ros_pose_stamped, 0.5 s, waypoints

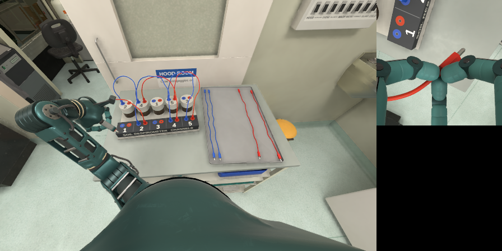R 474 260 1106, 21 -13 -97, -96 16 -23, 4, tips 0 -9 137, 10 6 131, -9 5 137. Base. Head -8 54. Camera 102 -10 1570, 58 -8 -81, -14 -99 0
pose: {position: {x: 0.4737, y: 0.2600, z: 1.1062}, orientation: {x: -0.638, y: 0.760, z: -0.117, w: 0.038}}
gripper: {position: 0.0041}
thumb: {thumb_x: 0.0000, thumb_y: -0.0090, thumb_z: 0.1368}
index: {index_x: 0.0099, index_y: 0.0057, index_z: 0.1315}
middle: {middle_x: -0.0092, middle_y: 0.0053, middle_z: 0.1365}
base: {forward: 0.0000, left: 0.0000, turn_left: 0.000}
head: {pan: -0.144, tilt: 0.950}

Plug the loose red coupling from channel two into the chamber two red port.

pose: {position: {x: 0.5246, y: 0.3030, z: 1.2001}, orientation: {x: -0.568, y: 0.797, z: -0.120, w: 0.167}}
gripper: {position: 0.0000}
thumb: {thumb_x: 0.0000, thumb_y: -0.0039, thumb_z: 0.1338}
index: {index_x: 0.0126, index_y: 0.0071, index_z: 0.1340}
middle: {middle_x: -0.0032, middle_y: 0.0013, middle_z: 0.1325}
base: {forward: 0.0000, left: 0.0000, turn_left: 0.001}
